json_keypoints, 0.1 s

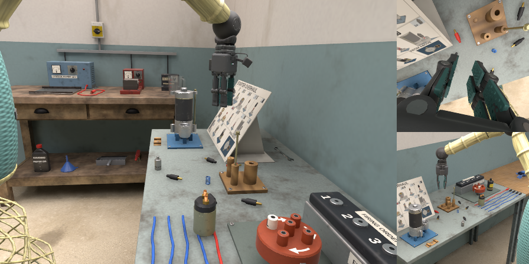R 782 -365 241, 0 0 -100, -91 -42 0, 28. Base. Camera 242 -1065 392, 52 81 -29, 85 -53 3
{"arm": {"points": [781.6, -365.6, 361.5, 803.5, -355.1, 241.6, 760.2, -375.4, 241.4]}, "base": [0.0, 0.0, 0.000]}

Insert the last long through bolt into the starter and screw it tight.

{"arm": {"points": [768.8, -415.6, 357.0, 787.5, -400.1, 237.1, 750.4, -430.3, 237.0]}}
